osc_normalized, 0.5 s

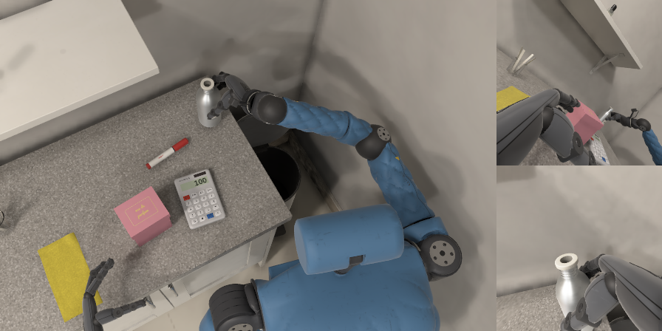R 696 173 968, 15 68 -72, 98 -22 0, 84, tips 17 -1 125, 28 99 126, 6 99 125, -17 98 121. L 268 482 976, 45 -89 -11, -89 -44 -12, 96, tips 17 13 122, 29 -106 123, 6 -107 125, -18 -107 121. Camera 26 297 2154, 36 -13 -92, -26 -96 4

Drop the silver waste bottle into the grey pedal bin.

[0.000, 0.000, 0.000, 0.000, 0.000, 0.000, 0.04, 0.001, 0.048, -0.006, -0.011, -0.086, -0.005, 0.000, -0.094, -0.002, 0.010, -0.090, 0.000, 0.000, 0.000, 0.000, 0.000, 0.000, 0.000, -1.00, 0.000, 0.000, 0.000, 0.000, 0.000, 0.000, 0.000, 0.000, 0.000, 0.000, 0.000, 0.000]
